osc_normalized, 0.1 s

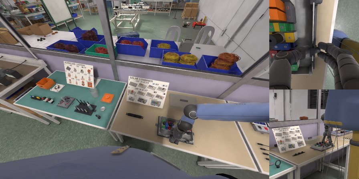R 387 -252 60, -5 0 -100, -100 3 5, 20, tips 0 -22 175, 15 20 177, -15 21 178. Base. Camera 130 11 905, 62 16 -77, 24 -97 -1

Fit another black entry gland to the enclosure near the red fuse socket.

[0.005, 0.001, -0.014, 0.000, 0.000, 0.000, 0.94, 0.000, 0.000, 0.000, 0.000, 0.000, 0.000, 0.000, 0.000, 0.000, 0.000, 0.000, 0.000]
